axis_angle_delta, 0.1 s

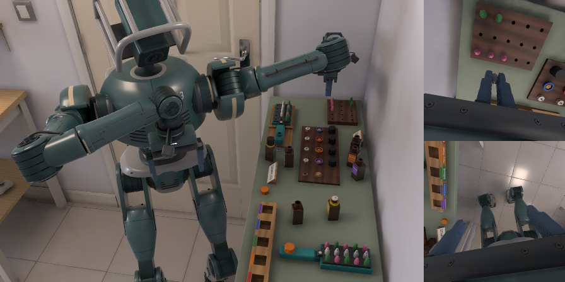R 288 20 242, 0 0 -100, 0 -100 0, 110. L -153 662 89, -1 2 -100, 91 -42 -2, 10. Base. Camera 1098 -28 952, -78 14 -61, 23 97 -7

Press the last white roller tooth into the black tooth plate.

right position: 0.0 0.0 0.0
left position: 1.2 -5.3 -0.1; rotation: -0.79 -0.12 -0.60 0.7; gripper: 0.6
base: 0.0 0.0 0.0
